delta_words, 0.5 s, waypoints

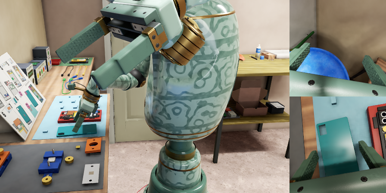R -278 497 937, -49 87 -10, -20 0 98, 85. L -76 80 312, -72 50 -49, -57 -2 82, 110. Base. Camera 531, 0 37 93, 100 -1 0

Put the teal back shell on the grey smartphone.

R right 1 down 3 near 3 tipaway 0 L right 0
